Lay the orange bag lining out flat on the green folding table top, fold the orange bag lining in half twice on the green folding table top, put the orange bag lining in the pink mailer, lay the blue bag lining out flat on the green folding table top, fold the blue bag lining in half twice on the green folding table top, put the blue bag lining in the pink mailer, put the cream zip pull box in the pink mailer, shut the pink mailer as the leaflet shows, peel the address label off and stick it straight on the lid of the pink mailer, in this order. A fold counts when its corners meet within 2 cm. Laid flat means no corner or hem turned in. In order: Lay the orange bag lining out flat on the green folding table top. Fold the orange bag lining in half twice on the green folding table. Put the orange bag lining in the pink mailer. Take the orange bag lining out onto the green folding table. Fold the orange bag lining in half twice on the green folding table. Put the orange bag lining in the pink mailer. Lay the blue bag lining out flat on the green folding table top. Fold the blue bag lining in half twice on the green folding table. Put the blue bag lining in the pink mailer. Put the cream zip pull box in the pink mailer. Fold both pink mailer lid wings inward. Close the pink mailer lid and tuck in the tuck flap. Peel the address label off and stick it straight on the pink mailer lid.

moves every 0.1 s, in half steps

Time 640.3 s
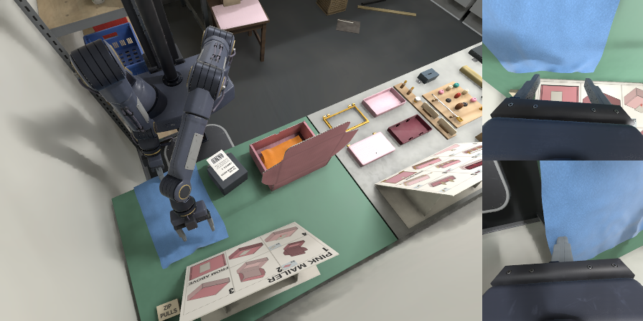C563 R414731346504591458541460418000e416601364 L460718291515591462595498531090e472629378

R490466499500500500540 L503472598507550491500
R488466496500500500540 L503470604508554489500
R484468496500500500540 L499474603506554487500
R473478494496500501540e463482505 L485482599502554484500
R459488490494502501540 L472492593497552481500
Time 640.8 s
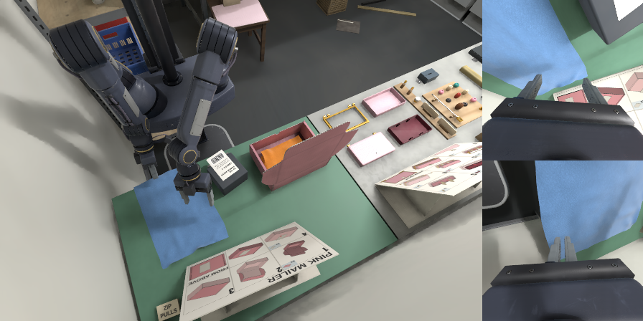C563 R409724345504590456541459419015e408593370 L458712317507591460598486484082e482608391

R451494489494502501540 L464496590493550479500e463446545
R451494489494502501540 L462496591493550479500e448448547
R451494491492502501534 L462496593493550479500
R451494489492502501531 L462498589493550479500
R463498490494502501500 L471506572492542483500
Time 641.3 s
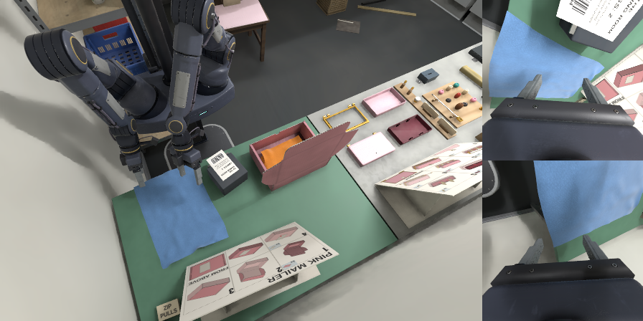C563 R396723341503587451540454421082e396593364 L448711339504587451577466446082e468595404

R475500492496502501500 L481516562492534485500e437488529
R481502495496502499500 L487524557494530487500e488502500
R481504493494500499500 L489536561490534484500e542520466
R481508491494500499500 L486548567485542481500e551538443
R483508491494500499500 L480552566484542483500e527550441
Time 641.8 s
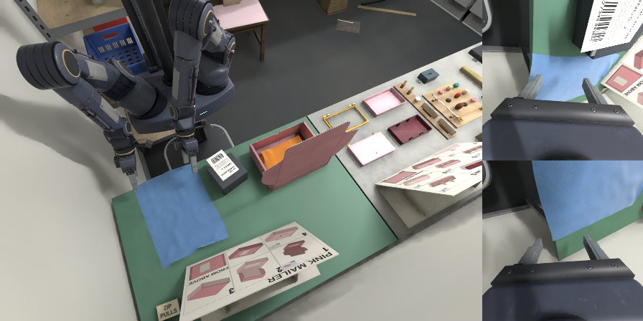C563 R391724339503585447539451422082e392596359 L444720355499582442550450429082e467597402

R485506494494502499500 L479544560486538486500e502550448
R490504499 L486526538491524491500
L495512519497512495500
hold
hold
hold
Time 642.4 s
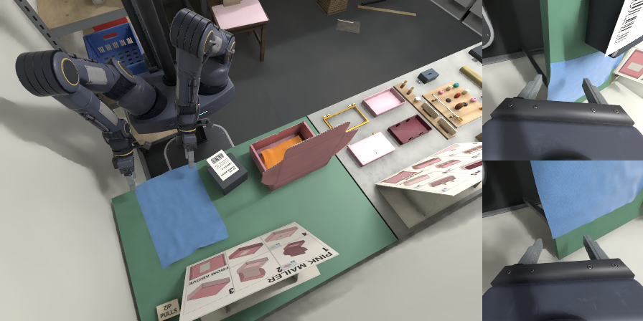C563 R389725338503584446538449423082e391599356 L442725361495579439536444425082e467604394

hold
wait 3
R500516498498500500500 L502516500498500500500
R499534496496500499500 L504534499496500499500
R499548492496500499500 L505548495496500499500
R499548494496500497500 L503546496496500497500
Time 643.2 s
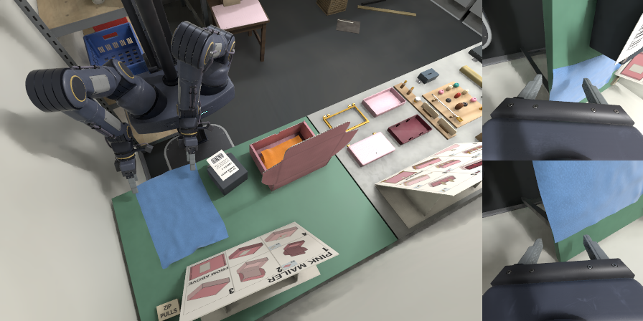C563 R389731337503583444538448424082e393608348 L442731360495578437536443426082e466611389

R500540498 L502540498
R498530500 L500530500
R500522500498500500500 L502522500498500500500
R500518502 L502518502
R499510508 L499510508
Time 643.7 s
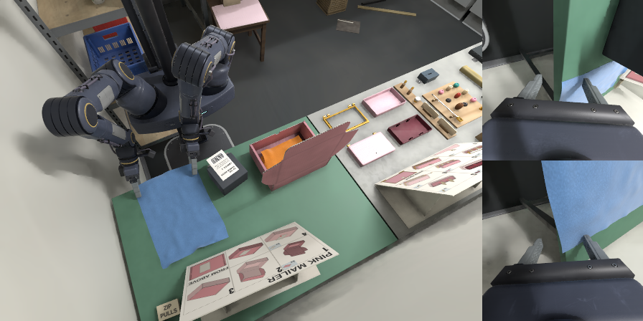C563 R389739336504582442537445425082e395619341 L443739360496577436535441427082e464620383

R496504514 L494502513
R494504515504500503500 L493500519502500500500
R493504517 L493500519
R493504517506500503500 L493500519504500503500
R494502515 L494500515
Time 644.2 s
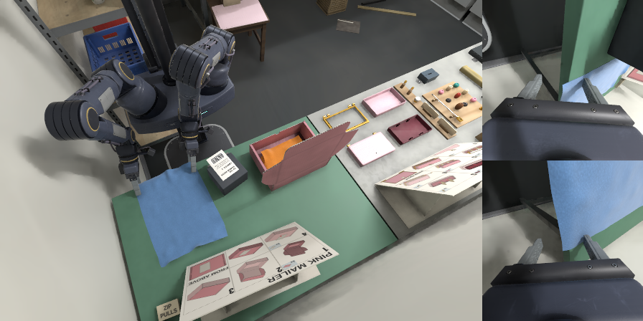C563 R388739338504582442537445425083e395621340 L441739363496577436535442427082e463621383

R497498508502500500500 L499496508500500500500
R500496498498500500500 L502492498496500497500
R506496487492500497500 L508492485492500497500
R513498480491500495500e493510495 L511494477490500497500
R514500476489500494500 L514498476491500495500
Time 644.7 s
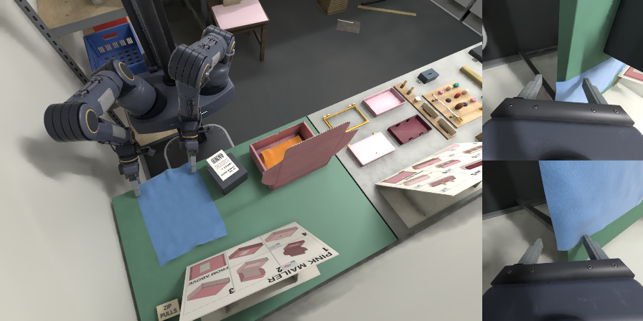C563 R389739336506579439536442427082e394622339 L442738361497575433534438429082e462621383

R512500475488498496500 L511498477491500495500
R508500485 L508498487
R505498497 L505498497
Le496498501
hold
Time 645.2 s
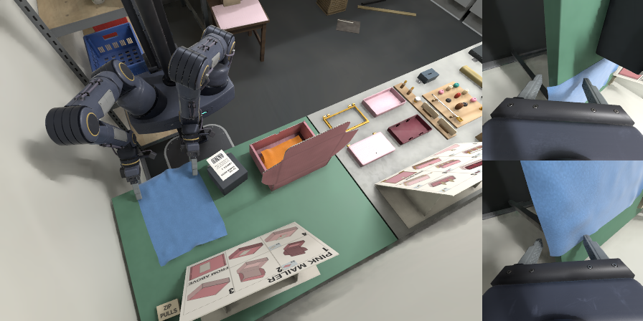C563 R390739333508576436536438430082e394624338 L444738358499572430533435432082e462622383

hold
R502488498498500498500 L500490502498500500500
R505478495 L500480500
R507472495496500499500 L500474500496500499500
R507472497 L500474500
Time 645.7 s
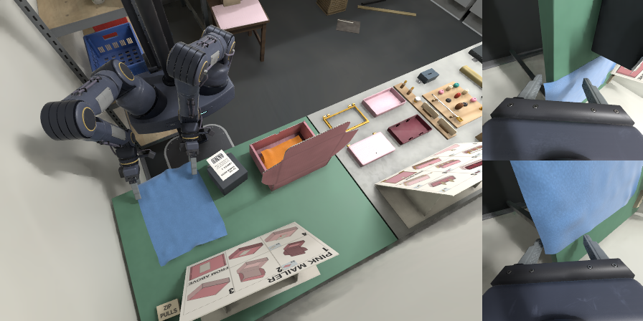C563 R391736332508575435535436431082e394620340 L444735357499571429533434433082e461619384

R504472499 L502474502
R502474500 L502476502
R502476500 L502476502
R500476502 L500478500
R500478502 L500480500
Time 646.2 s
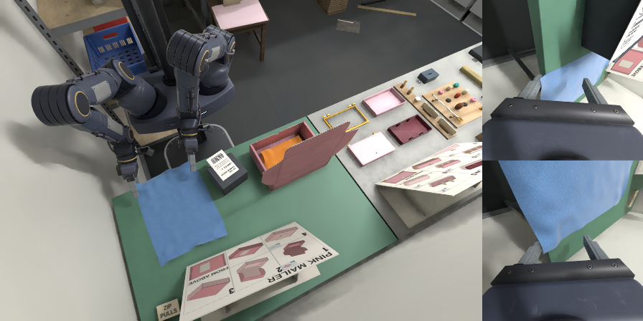C563 R391729331508575434535436432082e392612345 L444729357499571429533433433082e463613388

R502480502 L500482500
L502486502
L502494502
hold
hold
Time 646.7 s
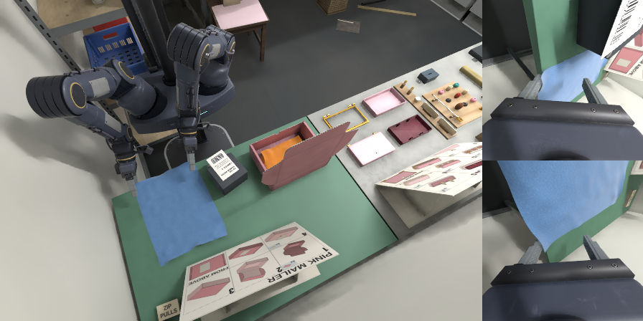C563 R392727331508575434535436432082e392609347 L444727357499571429533433433082e464610390

hold
R500498500502500500500 L502498502502500500500
R500498498504500501500 L504498503504500501500
R503498496506500503500 L506498501504500503500
R502498498506500503500 L506500501504500503500
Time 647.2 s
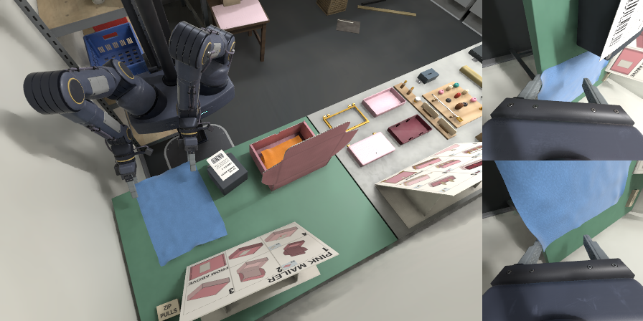C563 R392727330507577437536439430082e392607349 L444727357499572431533435432082e465609390

R502498500504500503500
R500498502
hold
R500498502500500500490 L500498502500500500490
hold
hold
